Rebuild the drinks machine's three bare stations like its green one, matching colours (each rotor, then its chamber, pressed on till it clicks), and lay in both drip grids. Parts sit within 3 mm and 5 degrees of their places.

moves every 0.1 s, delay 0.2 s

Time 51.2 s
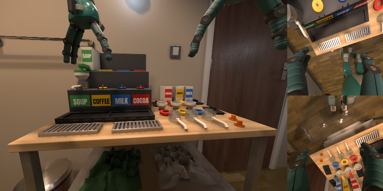C509 R546483302500600500405500531126t500425646i512574647m488574647e608437263 L456483327499600500595501470126t500575645i512426647m488426647e390439297 E517509

hold
R500498500e500502502 L500498500
R500492500e500505505 L500492500e500500503
R500484500501500500500e500502506 L500484499e500498505
R500478499e499497505 L500478499501500500500e500492504
R500472499e497491504 L500472499e501487503
R500473499e496488503 L500473500e502485502
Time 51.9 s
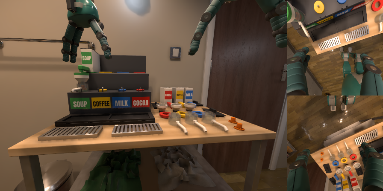C508 R546479301500600501405500531126t500425646i512574647m488574647e608439264 L457479327499600501595501470126t500575645i512426647m488426647e390439299 E517509

R499476500e496486501 L500477500500500500500e501484501
R499479500501500499500e497484499 L500478500e500483499
R500478499e497484497 L500478500e500482498
R500481499e497486497 L500480499501500500500e500484498
R500480500e497485496 L500481499e500484498
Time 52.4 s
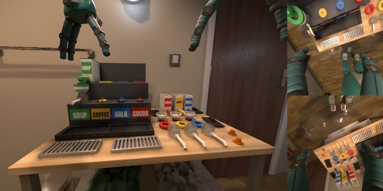C508 R548477301501600502405500530126t500425646i512574647m488574647e608443266 L458477326500600502596501471126t500575645i512426647m488426647e393442297 E517509

R500479500e496482494 L500480500e501481497
R500479500e495480492 L499479500e501480496
R500480500e494482492 L500479500e502482496
R500483500e493486492 L500483501499500500500e503485496
R500491502499500501500e493491491 L501491501e504488496
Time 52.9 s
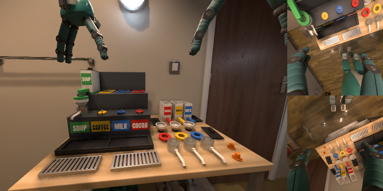C508 R544479299501600502405500532126t500425646i512574647m488574647e601447259 L455479325500600503595501469126t500575645i512426647m488426647e390445297 E517509

R500500503498500501500e494500495 L501500502498500500500e504498499
R501504502e497507500 L501504502e503505503
R501505501
hold
hold
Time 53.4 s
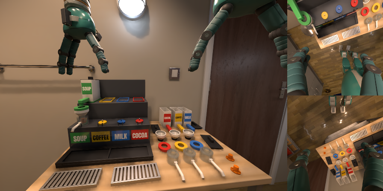C507 R540489297500600499405500530126t500425646i512574647m488574647e596457256 L451489321499600499596500471126t500575645i512426647m488426647e388455290 E517509

Rt500501500i500499500m500499500 L498498498
R500499499t500509500i500491500m500491500 L494499493e493494493
R499499498t500512500i500488500m500488500e502493497 L488499485e485489485
R499498496t500511500i500489500m500489500e503489495 L480498473e476489476
R499498495t500508499i500490499m500490499e503490495 L473498464e470491468
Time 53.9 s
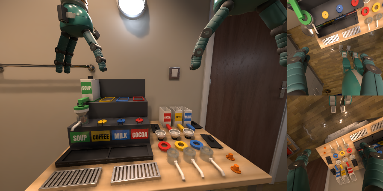C507 R540487296500600499404500530115t500433646i512565647m488565647e596455255 L448487318500600500596500471126t500575645i512426647m488426647e384451286 E517509

R499499495t500506500i500489500m500489500e502492496 L469499459e467491461
R499499496t500506500i500489500m500489500e503492495 L468500458e468490454
R499499496t500506500i500488500m500488500e502492495 L469499459
R499500496t500507500i500489500m500489500e502493496 L472499462
R499499497501500500500t500508500i500489500m500489500e502492496 L478499471
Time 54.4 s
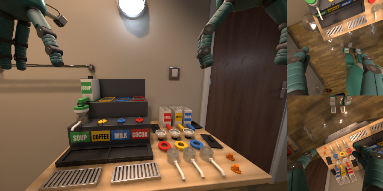C507 R540487294500600500405500530091t500443646i512551647m488551647e597451253 L434487299500600501596500471126t500575645i512426647m488426647e371447269 E517509

R500500498t500508500i500488500m500488500e502493496 L486500481
Rt500509500i500488500m500488500 L493499491
Rt500509500i500488500m500488500
R500501500t500509500i500488500m500488500
Rt500511500i500489500m500489500
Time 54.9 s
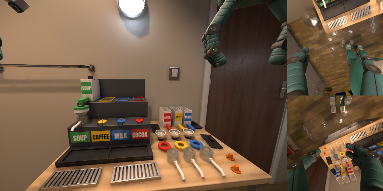C507 R540487293500600501405500530058t500456646i512532647m488532647e598448251 L426487287500600500596500471126t500575645i512426647m488426647e363443250 E517509

Rt500512500i500494500m500494500
Rt500512500i500496500m500496500
Rt500509500i500499500m500499500
Rt500509497i500491497m500491497
Rt500504500i500499500m500499500
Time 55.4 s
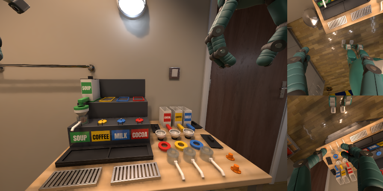C507 R540487293500600501405500530032t500473646i512522647m488522647e598448251 L426487287500600500596500471126t500575645i512426647m488426647e363443250 E517509

Rt500508498i500495499m500495499 B501500503
Rt500515495i500491497m500491497 B504499511
Rt500500501i500503501m500503501 B508499523
Rt500495502 B513498536
B518498548
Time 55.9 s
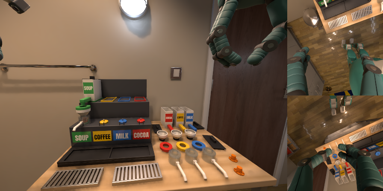C507 R538487295500600501404500528011t500486642i512514645m488514645e598448254 L425487287500600500596500473126t500575645i512426647m488426647e362443249 E517509

B521498557
Ri500501500m500501500 B523498565
B526498571
B527497576
B528497578
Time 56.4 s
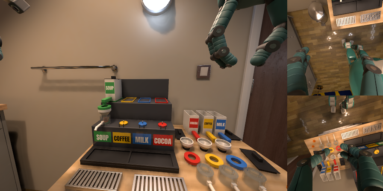C509 R539490298500600501403500525025t500478645i512521647m488521647e600451259 L426490287500600500597500476126t500575645i512426647m488426647e365447248 E517509

L500500501500500501500 B528498578
B527498575
B525498571
B523498565
B521498557
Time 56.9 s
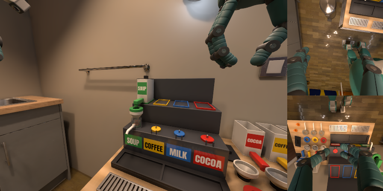C508 R542489296500600500404500528025t500478645i512521647m488521647e602450251 L429489288499600500596501473126t500575645i512426647m488426647e367446252 E517509

L500500499 B517498547
B513498537
B509499525
B504499512
hold
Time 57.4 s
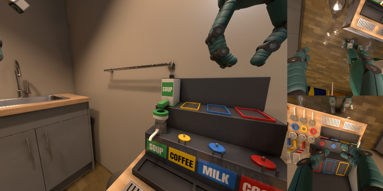C508 R542487292500600500404500530025t500478645i512521647m488521647e601448251 L429487287499600500596501471126t500575645i512426647m488426647e366443250 E517509

hold
hold
hold
hold
E489505
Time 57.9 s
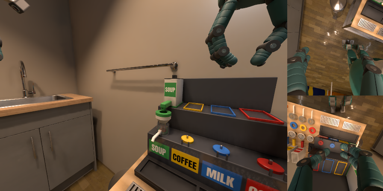C508 R544487291500600501405500531025t500478645i512521647m488521647e602448249 L430487287499600500595501470126t500575645i512426647m488426647e366444252 E517509

E464515
E430529
E398542
E374552
E363557
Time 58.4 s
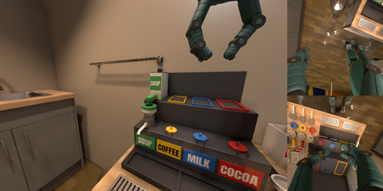C512 R535488297500600501402500519025t500478645i512521647m488521647e598450263 L422488279499600500598501482126t500575645i512426647m488426647e364445236 E507513

E367555
E385547
E417534
hold
hold
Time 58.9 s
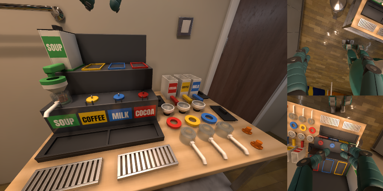C527 R483478308500600500412500453025t500478645i512521647m488521647e554439320 L406478224499600499588501548126t500575645i512426647m488426647e388435153 E466530

hold
hold
hold
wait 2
R507505502500502500500e510496501
R516511505500505500500e521494503
